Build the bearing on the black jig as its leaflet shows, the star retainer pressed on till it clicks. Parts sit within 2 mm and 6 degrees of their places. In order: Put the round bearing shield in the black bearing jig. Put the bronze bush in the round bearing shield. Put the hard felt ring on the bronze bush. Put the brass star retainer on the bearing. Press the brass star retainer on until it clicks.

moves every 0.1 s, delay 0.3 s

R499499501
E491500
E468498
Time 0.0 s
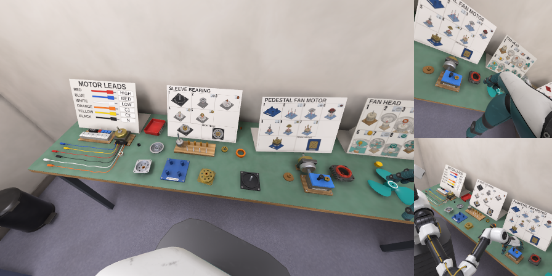C548 R638610292500600500541500591096t515488623i521606624m504606625r487607622l472604602e619575191 E525548

E435497
E402495
E376494
E362493
R498498501 E361493
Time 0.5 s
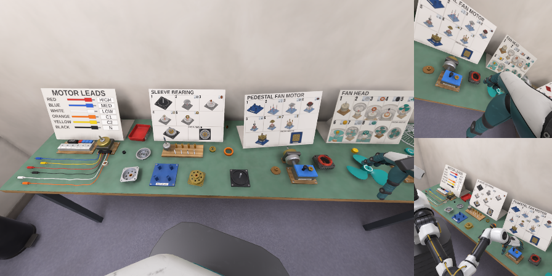C548 R626610313500600500526500597096t515488623i521606624m504606625r487607622l472604602e625574210 E515548

E375493
E402495
E438497
hold
hold
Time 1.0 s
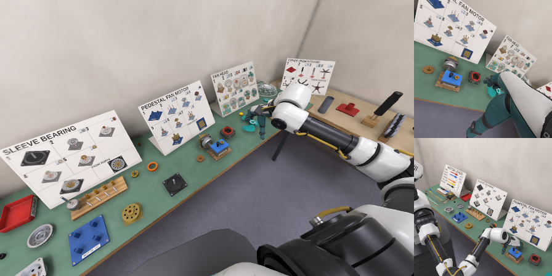C546 R543611374500600500457500590096t515488623i521606624m504606625r487607622l472604602e609575294 E475545

hold
hold
hold
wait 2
B500502503
B501505510
